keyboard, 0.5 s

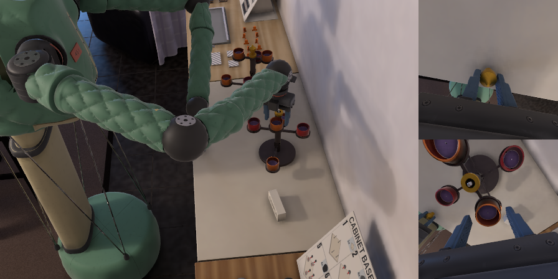R 153 1142 1188, 0 100 0, 88 0 -48, 65. L -138 1362 1284, 0 100 0, 6 0 -100, 29. Base. Camera 1397, -6 72 69, 100 8 0

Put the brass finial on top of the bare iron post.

R> a23 r13 s57 z45 L> d33 r68 s4 q9 x29
